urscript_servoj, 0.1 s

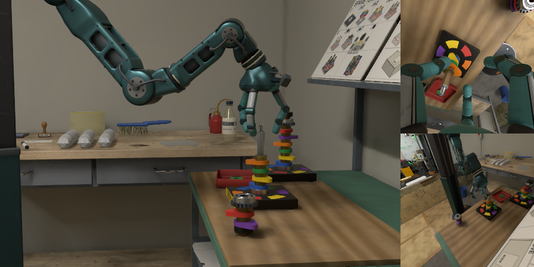R joints 47 35 93 15 -90 162, 468 -358 1100, 0 0 -100, -92 40 0, 66, tips 0 -41 152, 36 21 152, -36 21 152. Torso joints 823. Base. Camera -276 -1417 1250, 48 87 -13, 88 -48 0
servoj([0.8126, 0.6151, 1.6181, 0.2585, -1.5678, 2.8320])
rq_move(141)
set_thumb([0.000, -0.041, 0.152])
set_index([0.036, 0.021, 0.152])
set_middle([-0.036, 0.021, 0.152])
set_torso([0.823])
set_base([0.000, 0.000, 0.0000])

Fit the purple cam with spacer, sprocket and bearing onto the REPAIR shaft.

servoj([0.9374, 0.5998, 1.5462, 0.3199, -1.5083, 2.7296])
set_base([0.000, 0.000, -0.0001])
